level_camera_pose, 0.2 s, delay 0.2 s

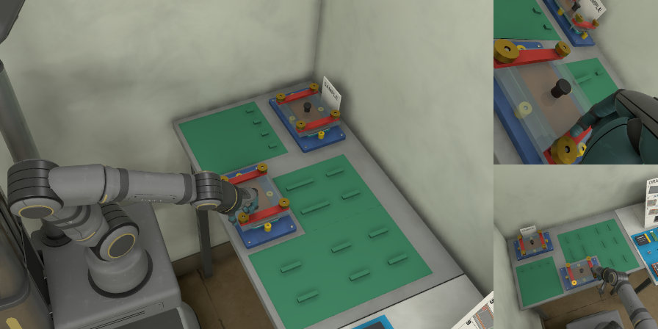R -9 1060 785, 1 100 0, 76 0 65, 23, tips 13 14 104, 13 63 105, 5 37 60. Base. Camera 1923, 0 75 66, 100 0 0
R498765446501600500576500565023t500500500i500500500m500500500 B500500500

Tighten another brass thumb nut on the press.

R510756452500600500569500573023t500501500m500500502
